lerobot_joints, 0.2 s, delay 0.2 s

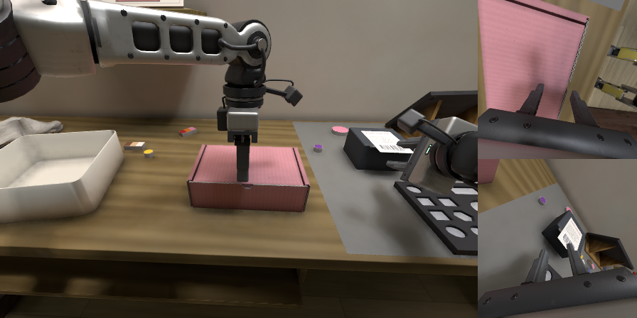R joints 123 71 -123 125 -141 55 8, 527 -300 101, 87 -5 -50, 44 -39 81, 35. L joints 117 8 -112 70 -54 87 -35, 475 16 93, -10 0 -100, -100 1 10, 50. Torso joints 234. Base. Head 3 32. Camera 130 5 329, 84 5 -53, 6 -100 0
{"right_j1.pos": 123.0, "right_j2.pos": 71.4, "right_j3.pos": -123.4, "right_j4.pos": 125.4, "right_j5.pos": -141.2, "right_j6.pos": 55.0, "right_j7.pos": 8.5, "right_grip.pos": 32, "left_j1.pos": 117.4, "left_j2.pos": 7.8, "left_j3.pos": -111.6, "left_j4.pos": 70.0, "left_j5.pos": -53.8, "left_j6.pos": 87.3, "left_j7.pos": -35.2, "left_grip.pos": 46, "t1.pos": 234.1, "forward.pos": 0.0, "left.pos": 0.0, "turn_left.pos": 0.0, "pan.pos": 3.3, "tilt.pos": 32.2}

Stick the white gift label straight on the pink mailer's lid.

{"right_j1.pos": 117.8, "right_j2.pos": 74.6, "right_j3.pos": -121.0, "right_j4.pos": 120.3, "right_j5.pos": -143.7, "right_j6.pos": 47.7, "right_j7.pos": -13.1, "right_grip.pos": 32, "left_j1.pos": 117.4, "left_j2.pos": 16.6, "left_j3.pos": -107.8, "left_j4.pos": 68.7, "left_j5.pos": -52.5, "left_j6.pos": 85.6, "left_j7.pos": -41.9, "left_grip.pos": 33, "t1.pos": 235.5, "forward.pos": 0.2, "left.pos": 0.0, "turn_left.pos": 0.0, "pan.pos": 3.2, "tilt.pos": 32.2}
